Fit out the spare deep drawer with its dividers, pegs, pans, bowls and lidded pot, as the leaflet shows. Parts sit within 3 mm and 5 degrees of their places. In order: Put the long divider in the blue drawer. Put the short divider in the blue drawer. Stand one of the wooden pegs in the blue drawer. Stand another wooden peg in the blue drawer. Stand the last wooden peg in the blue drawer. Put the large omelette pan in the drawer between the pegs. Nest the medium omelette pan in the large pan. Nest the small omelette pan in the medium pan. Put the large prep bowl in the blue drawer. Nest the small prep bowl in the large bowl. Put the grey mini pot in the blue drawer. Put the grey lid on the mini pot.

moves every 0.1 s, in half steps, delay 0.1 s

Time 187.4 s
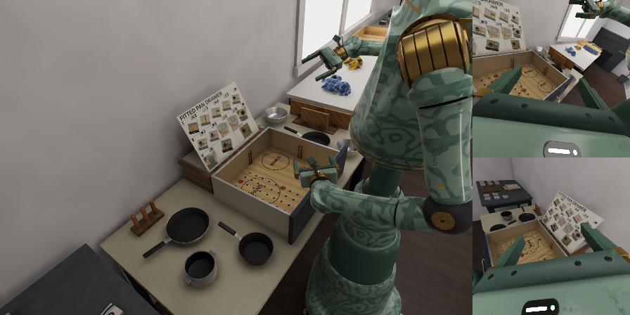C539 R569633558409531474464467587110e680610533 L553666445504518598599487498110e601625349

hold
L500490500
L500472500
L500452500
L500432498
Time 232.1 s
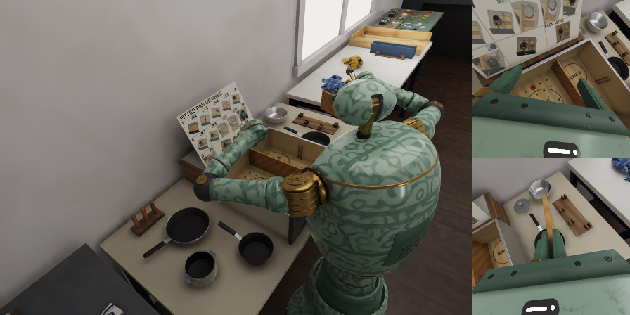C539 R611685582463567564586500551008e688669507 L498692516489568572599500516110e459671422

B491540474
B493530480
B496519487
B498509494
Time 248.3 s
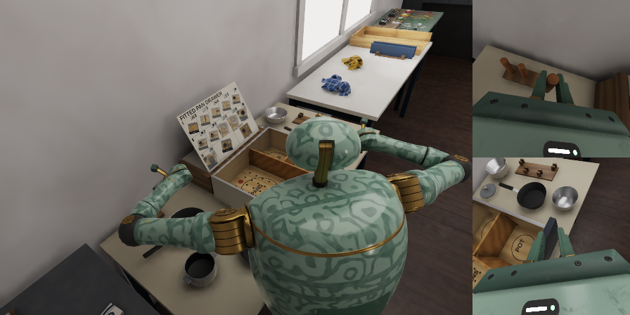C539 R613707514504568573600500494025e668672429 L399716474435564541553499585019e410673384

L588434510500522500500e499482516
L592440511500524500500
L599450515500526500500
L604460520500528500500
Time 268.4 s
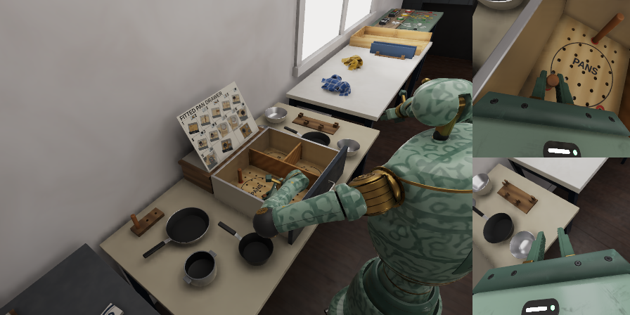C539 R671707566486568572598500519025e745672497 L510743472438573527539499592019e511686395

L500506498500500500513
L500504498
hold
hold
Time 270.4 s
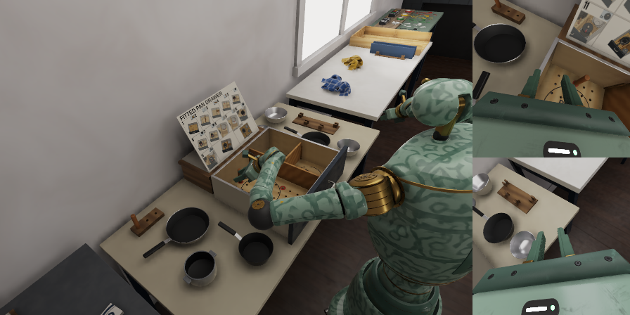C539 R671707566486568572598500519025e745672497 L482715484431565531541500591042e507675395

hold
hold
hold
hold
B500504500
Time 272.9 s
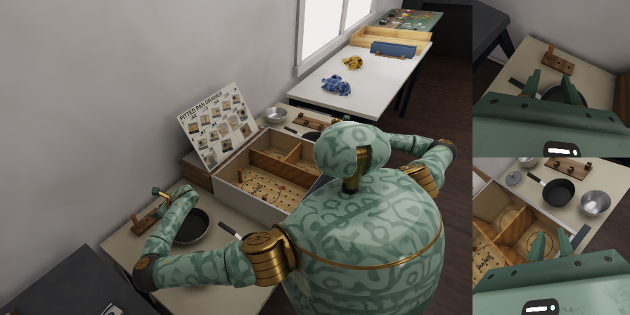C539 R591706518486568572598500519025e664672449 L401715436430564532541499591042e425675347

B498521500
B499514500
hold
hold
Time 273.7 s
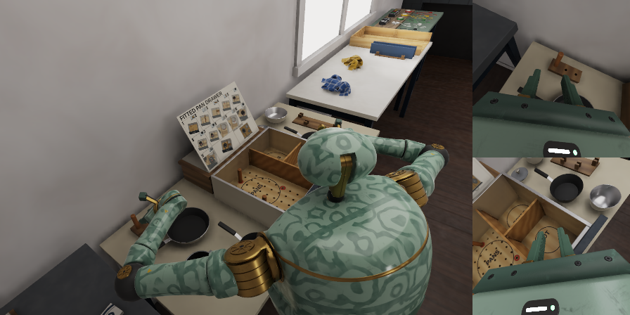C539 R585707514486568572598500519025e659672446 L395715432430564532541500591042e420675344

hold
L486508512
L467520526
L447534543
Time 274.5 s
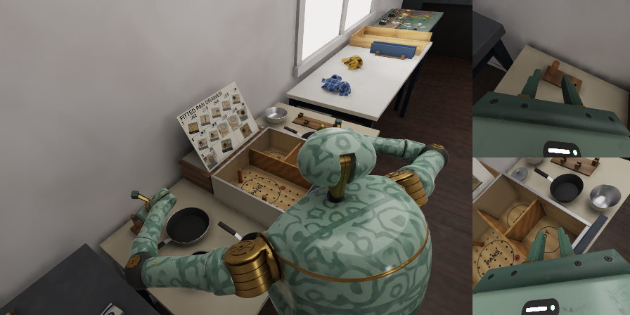C539 R585707514486568572598500519025e659672446 L379726446430565531541500591042e424680359

L464522530
L483510513
L495502503
hold
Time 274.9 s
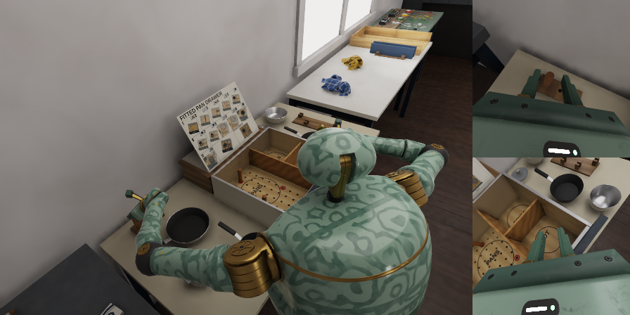C539 R585707514486568572598500519025e658672446 L372730451430565531541500591042e426681365

hold
L493514503
L485530505
L480542508500498500500
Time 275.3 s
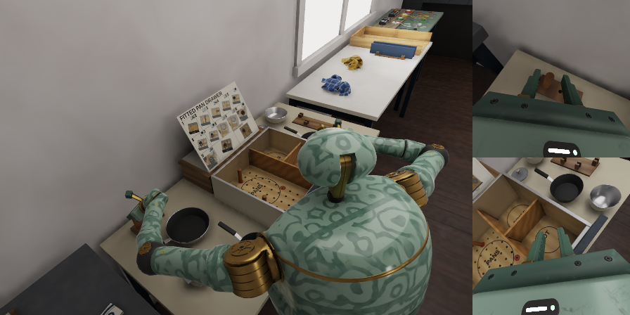C539 R585707514486568572598500519025e659672446 L371733452430564532541499591042e428682366

L480544508
L484540507
L487532504
L491518502502500500500
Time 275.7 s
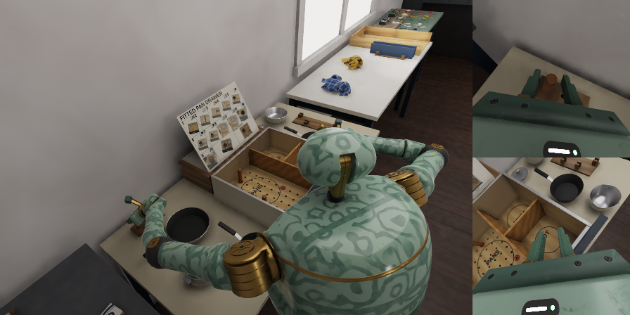C539 R585707514486568572598500519025e658672446 L367742454430564531540500592042e432685373

hold
hold
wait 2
L500500498500500500460
L500500498500500500460
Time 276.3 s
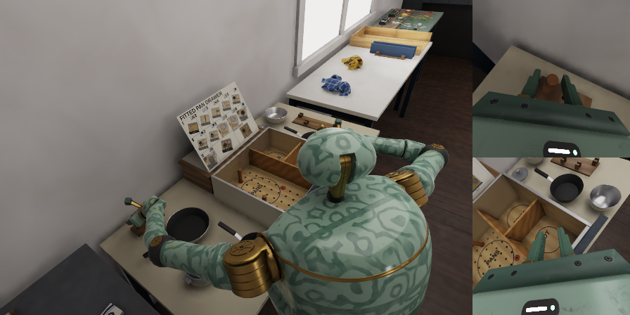C539 R585707514486568572598500519025e659672446 L366743454430564531540499592042e432685373

L500498500500500500462
L500498500
L502492500
L502480498
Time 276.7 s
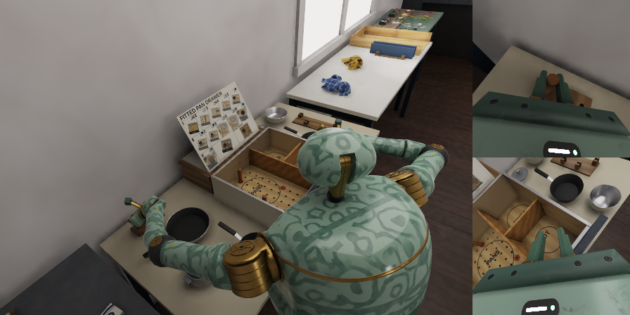C539 R585707514486568572598500519025e659672446 L366743454430564531540499592019e432685373

L500470498
L500470500
L500476500
hold
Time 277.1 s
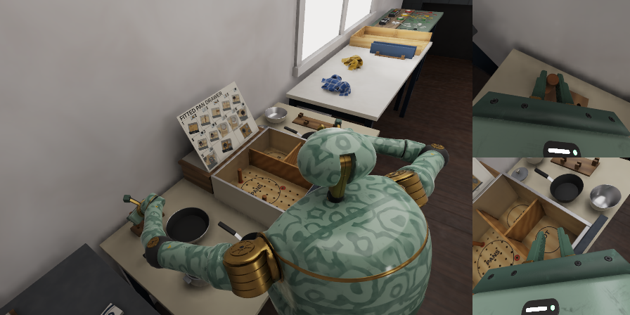C539 R585707514486568572598500519025e659672446 L367737454430564531540499592019e430683371

hold
hold
L513480505500504500500
L529458509500506500500
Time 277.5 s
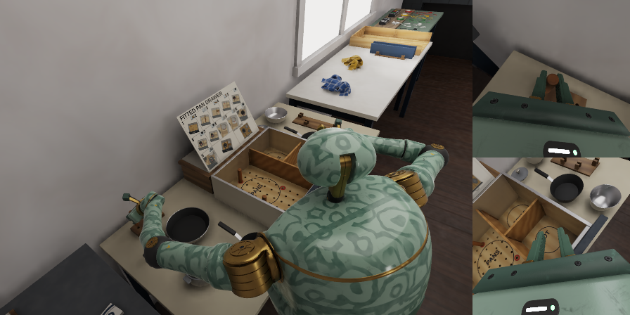C539 R585707514486568572598500519025e659672446 L367736454430564531540499592019e429683370

L552442516500512500500
L573436524500516500500e482478476
L584434528500518500500
L586432528500518500500
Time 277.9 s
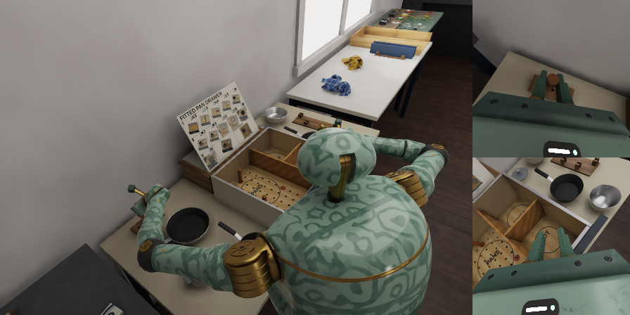C539 R585707514486568572598500519025e659672446 L377726458433564537547499588019e427680366

L586432528500520500500
L586432528500520500500
L590434531500520500500
L594438532498522498500
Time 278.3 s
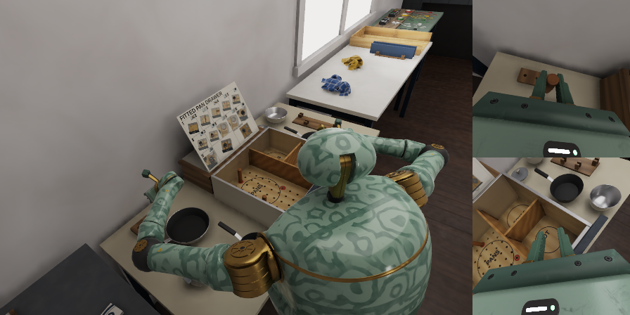C539 R585707514486568572598500519025e658672446 L398709464439563547561499579019e425676366

L596444532498524500500
L598448533500524500500
L603456536500526500500
L605466536500530500500
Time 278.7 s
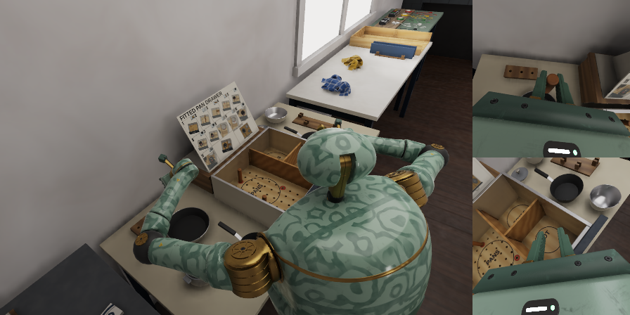C539 R585707514486568572598500519025e658672446 L419698471448564557574500568019e427673372

L607480536500534500500e513492529
L611490535500536498500e515496529
L611496535500536498500e518502532
L613500536500536500500e522504535
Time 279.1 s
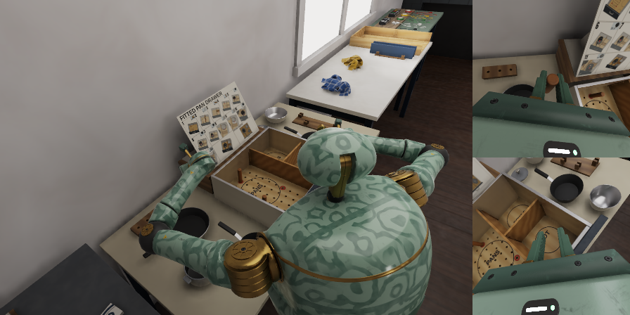C539 R585707514486568572598500519025e658672446 L442694478464564568588500547019e430673378

L613500536502536500500
L614498534502536500500
L614502532500536500500
L612506533500536500500
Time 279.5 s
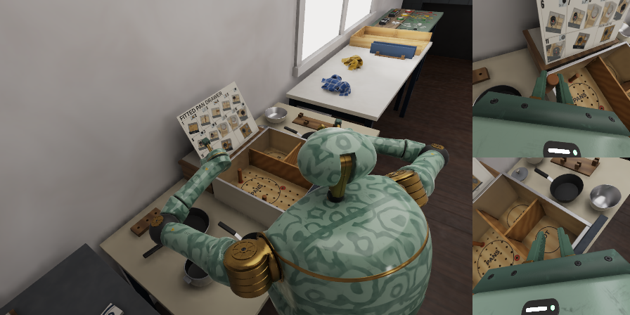C539 R585707514486568572598500519025e658672446 L466694485482564575597500523019e436673387

L610516533500534498500
L606528530500530498500
L603540527500528500500
L601548527502526500500
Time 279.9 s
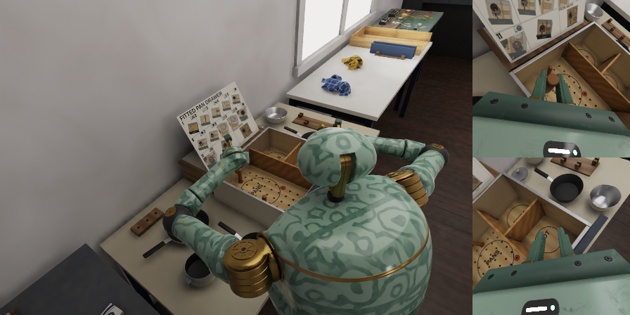C539 R585707514486568572598500519025e658672446 L490699492501564577600500499019e445676395

L597554526502522500500
L593558526500520500500
L589562525500520500500
L589564525500520500500
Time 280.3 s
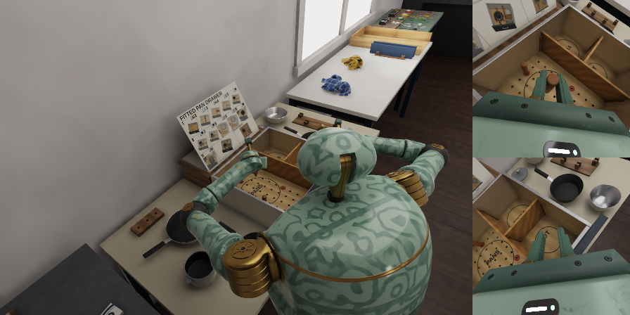C539 R585707514486568572598500519025e658672446 L511711498513564576598500482019e458682402

L587564522500520500500
L587566522500520500500
L583568522502518498500
L576568520500516498500
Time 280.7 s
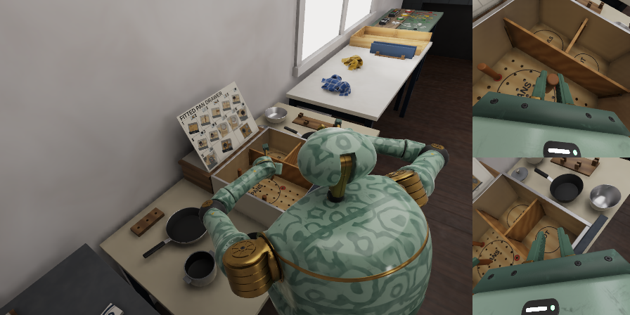C539 R585707514486568572598500519025e658672446 L527723502523564573595501469019e469685406

L548560513500510500500
L523546506500506500500
L506528499500502500500
hold
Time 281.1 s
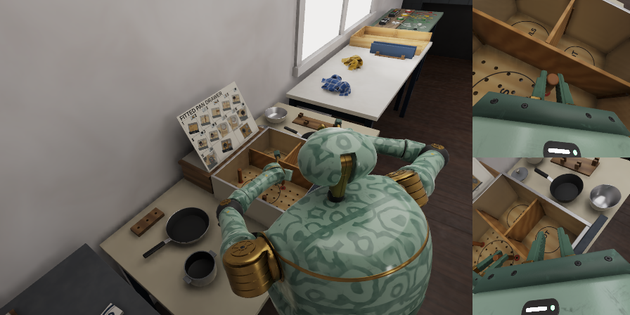C539 R585707514486568572598500519025e658672446 L539735506530564571592500461019e481688408

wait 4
L500498500
hold
L500498500
hold
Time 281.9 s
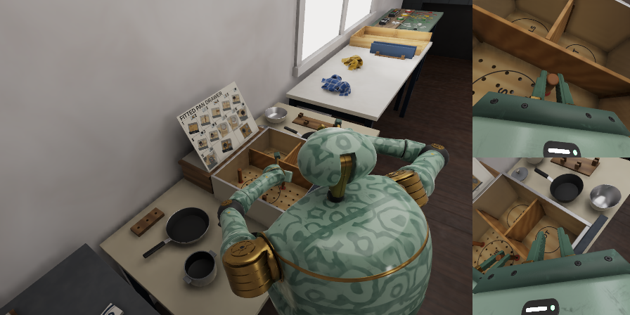C539 R585707514486568572598500519025e658672446 L539737506530564571592500461019e481689408

hold
L500504498
L502510498500500498500
L502512498
L500512498
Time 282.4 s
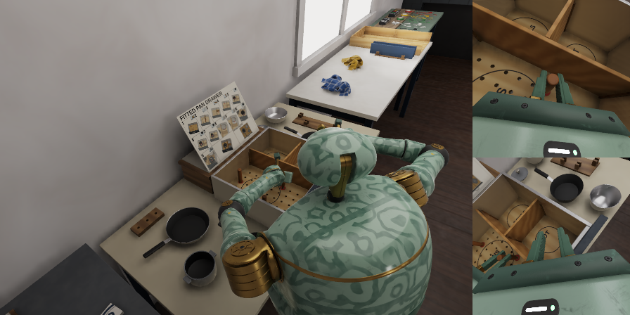C539 R585707514486568572598500519025e658672446 L539738506530563571592499461019e482689408

L498512498
L500512498
L500508500
hold
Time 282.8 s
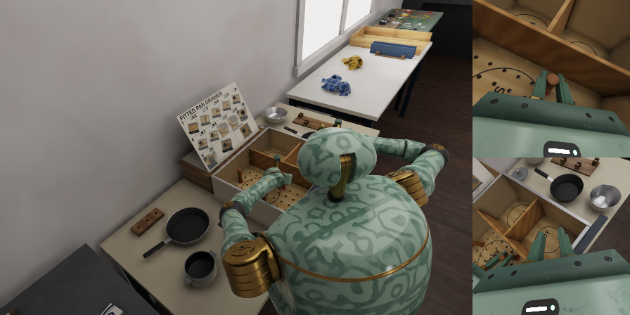C539 R585707514486568572598500519025e658672446 L539741506530563571592499461019e483691408

hold
L500504498
L500510498
L500510500
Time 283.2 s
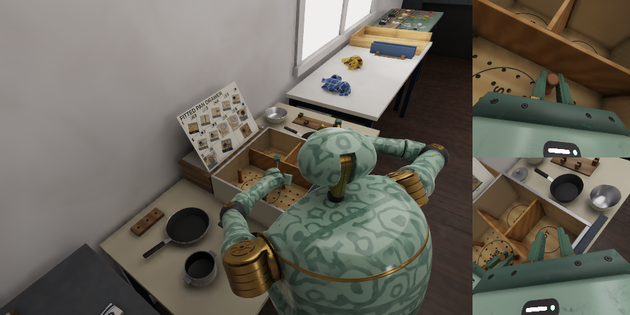C539 R585707514486568572598500519025e658672446 L539742505530563571592499461019e483691407

L500506500500500500513
hold
hold
hold
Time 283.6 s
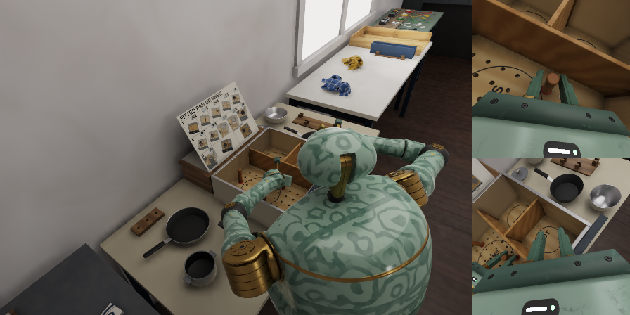C539 R585707514486568572598500519025e658672446 L539743506530563571592499461032e484691407

L500496498
L498480491
L493460482
L490446478
L486440475
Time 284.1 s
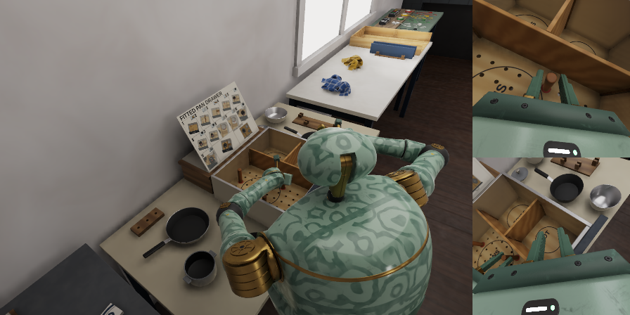C539 R585707514486568572598500519025e658672446 L538736503530563571592500461032e477690407

L469438470496492497500e445492488
L448438462493484495500e437494480
L429448454489478492500
L416458448486474489492
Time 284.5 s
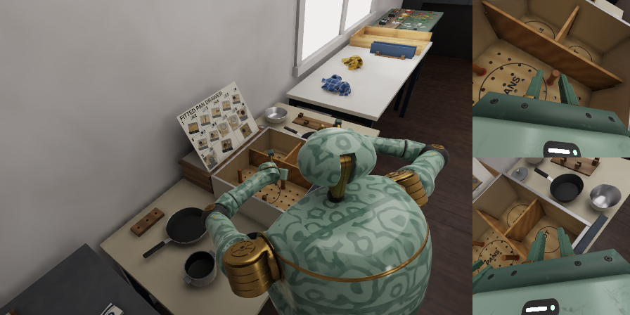C539 R585707514486568572598500519025e659672446 L530725496526565571595496469032e468689404

L411466443486472489500
L411470443485470491500
L411472443486470489500
L409476440486470489500
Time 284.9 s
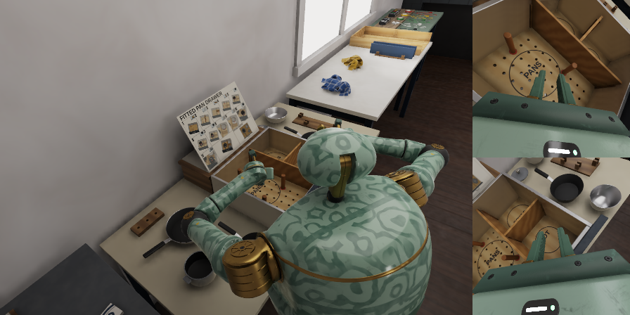C539 R585707514486568572598500519025e659672446 L509717483516571569599486492024e449686394

L407480440486470489500
L407484440486470487500
L407490440486470487500
L408496438486470485500
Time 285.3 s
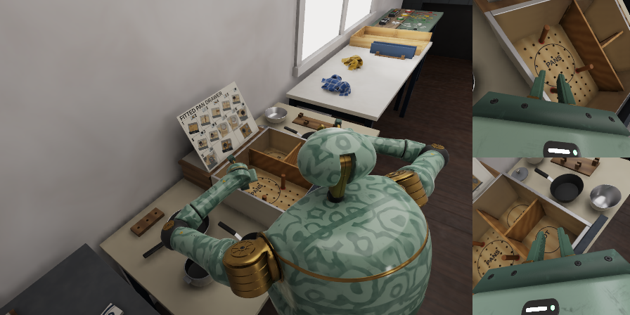C539 R585707514486568572598500519025e659672446 L489713470508576564596477516024e436683382

L408500438488470486500
L408502438491470484500
L408502438491468484500
L408504438491468484500
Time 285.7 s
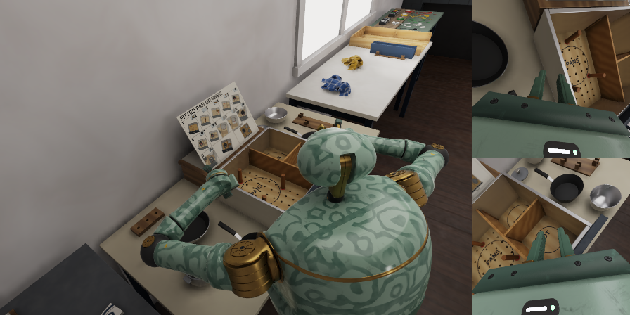C539 R585707514486568572598500519025e659672446 L469713458503580560587469538024e426679366

L409510440493470484500
L411522441495472483500
L413532443497472483500
L417540444497472485500
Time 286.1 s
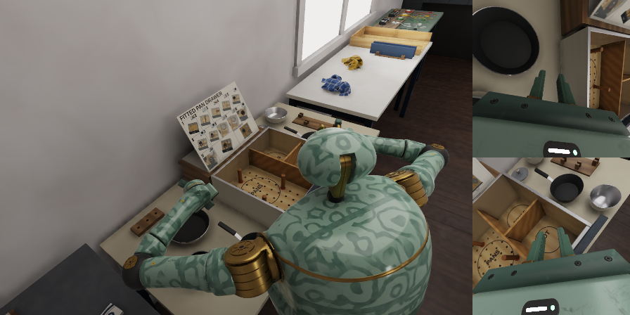C539 R585707514486568572598500519025e659672446 L450718445500582557572460557024e421676348

L419546446497472485500
L421552446499474486500
L422554449499474486500
L424556449499474486500
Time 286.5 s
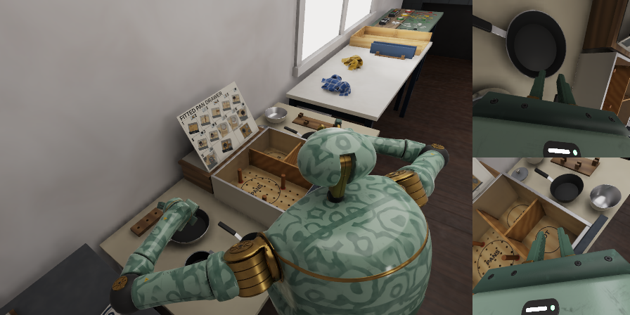C539 R585707514486568572598500519025e659672446 L433728434498583556555454570024e420674333

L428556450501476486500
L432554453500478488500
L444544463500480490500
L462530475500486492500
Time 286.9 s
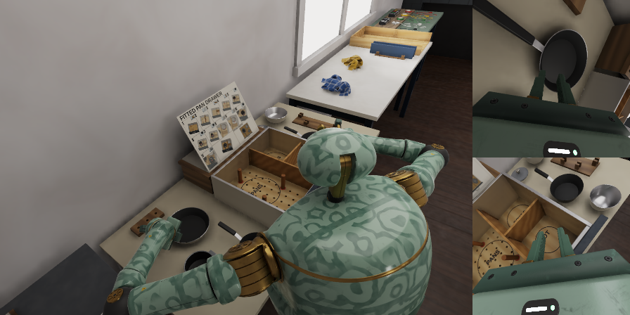C539 R585707514486568572598500519025e659672446 L418740425497583555538450578024e420672326

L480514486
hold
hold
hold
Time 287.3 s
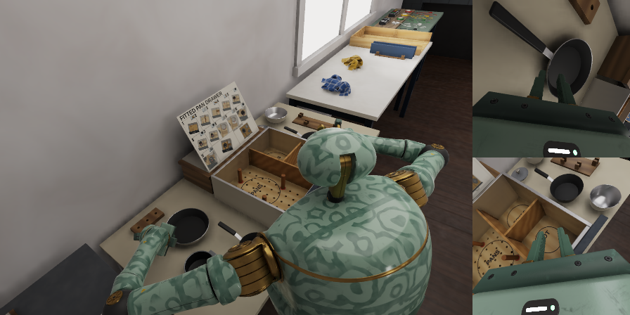C539 R585707514486568572598500519025e659672446 L416742424497583555535449579024e421672325

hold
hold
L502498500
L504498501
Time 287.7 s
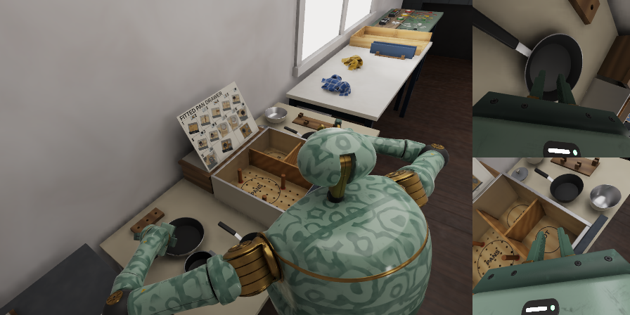C539 R585707514486568572598500519025e658672446 L416742424497583555535449579024e421672325

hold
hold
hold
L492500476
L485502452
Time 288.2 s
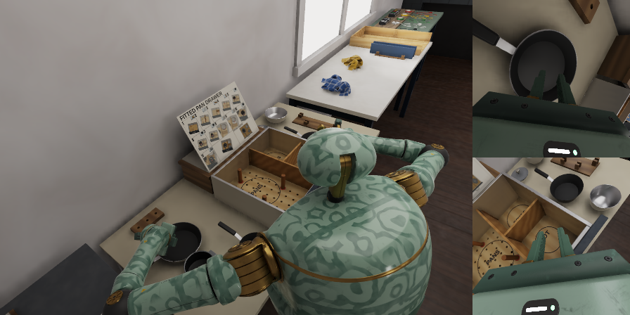C539 R585707514486568572598500519025e658672446 L416742424497583555535449579024e421671324

L475502428500500502500
L471502415
L476500424
L481500448
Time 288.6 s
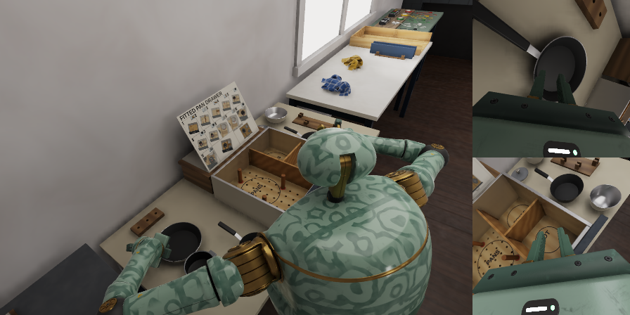C539 R585707514486568572598500519025e658672446 L411742408496584555535450579024e422662313

L489500473
hold
hold
L500500498
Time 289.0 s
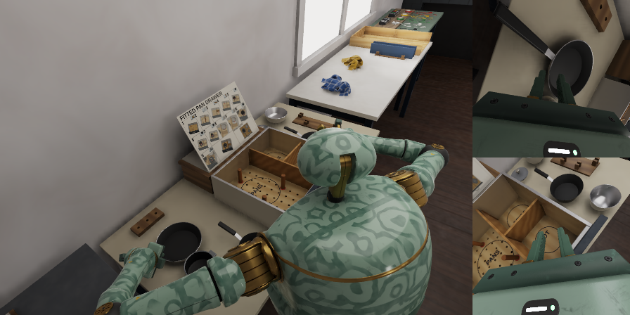C539 R585707514486568572598500519025e659672446 L409742403496584555535450579024e422659312

L502502500
L503514507
L503526515500502500500
L505534519
L504536521
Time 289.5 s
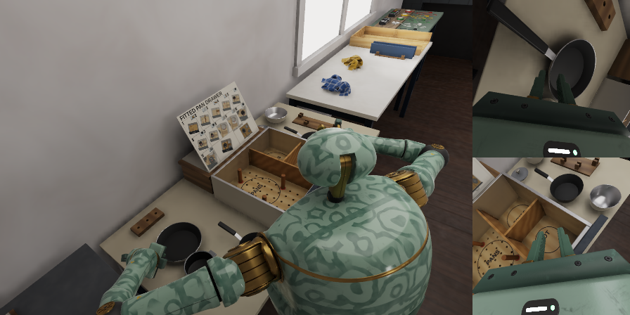C539 R585707514486568572598500519025e659672446 L409747406497584555536450579024e422664314

L506538523
L504538523
L505534519
L503526515500502500500
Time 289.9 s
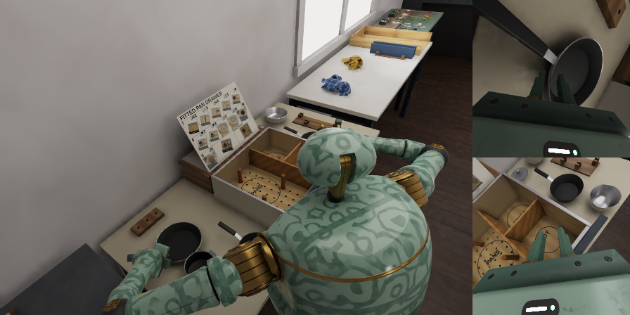C539 R585707514486568572598500519025e658672446 L410755411497584555536450579024e422671319

L502514509
hold
hold
hold
L500500500500500500476
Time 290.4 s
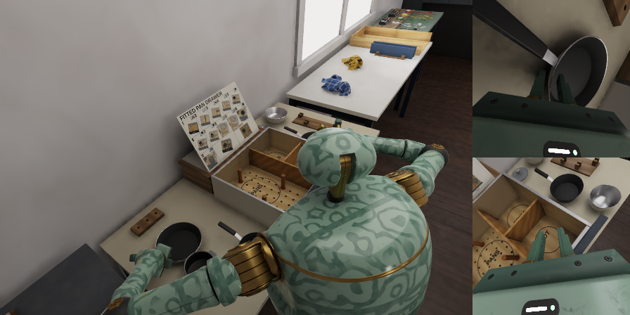C539 R585707514486568572598500519025e659672446 L410757412498584555537450578024e422673321

hold
hold
hold
L500494500
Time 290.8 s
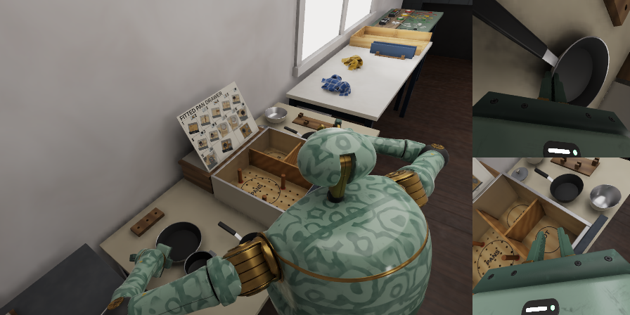C539 R585707514486568572598500519025e659672446 L410757412498584554537450579003e422673321

L500476500
L500452500
L502422500
L502398500
